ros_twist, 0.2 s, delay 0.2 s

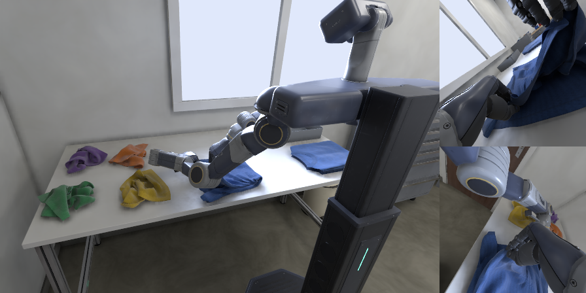R 345 282 930, 0 2 -100, 13 99 2, 0, tips 14 40 125, 22 49 125, 4 50 127, -12 47 122, -28 49 109. L 514 330 830, 15 -45 -88, -27 84 -48, 0, tips 15 -37 125, 21 -50 126, 4 -49 126, -13 -47 122, -27 -49 109. Base. Camera -480 598 1491, 83 -32 -46, -34 -94 4

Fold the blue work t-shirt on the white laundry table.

right_twist: {linear: {x: 0.002, y: -0.005, z: 0.014}, angular: {x: -0.02, y: 0.01, z: 0.00}}
right_gripper: {position: 0.000}
right_thumb: {thumb_x: 0.000, thumb_y: 0.000, thumb_z: 0.000}
right_index: {index_x: 0.000, index_y: 0.000, index_z: 0.000}
right_middle: {middle_x: 0.000, middle_y: 0.000, middle_z: 0.000}
right_ring: {ring_x: 0.000, ring_y: 0.000, ring_z: 0.000}
right_little: {little_x: 0.000, little_y: 0.000, little_z: 0.000}
left_twist: {linear: {x: 0.017, y: -0.020, z: 0.092}, angular: {x: 0.13, y: 0.02, z: -0.10}}
left_gripper: {position: 0.000}
left_thumb: {thumb_x: 0.000, thumb_y: 0.000, thumb_z: 0.000}
left_index: {index_x: 0.000, index_y: 0.000, index_z: 0.000}
left_middle: {middle_x: 0.000, middle_y: 0.000, middle_z: 0.000}
left_ring: {ring_x: 0.000, ring_y: 0.000, ring_z: 0.000}
left_little: {little_x: 0.000, little_y: 0.000, little_z: 0.000}
cmd_vel: {linear: {x: 0.000, y: 0.000}, angular: {z: 0.00}}
